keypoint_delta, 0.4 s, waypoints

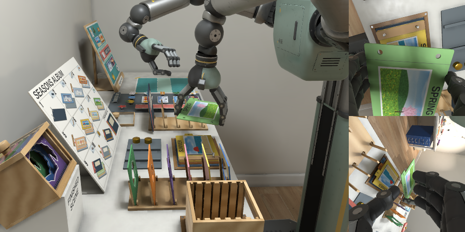R -12 257 1181, 68 46 -56, 47 -87 -14, 20, tips 0 -20 145, 23 17 146, 0 18 146, -23 18 147. L 80 336 918, -6 100 5, -97 -7 24, 115, tips 0 68 146, 23 -65 147, 0 -65 147, -23 -65 146. Base. Camera 471, 0 35 94, 100 -1 0

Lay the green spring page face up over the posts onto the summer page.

R485472486452566555483580553t500500500i500500500m500500500r500501500 L491569503523509452503491526t500487502i500506502m500506502r500508501 B500500500
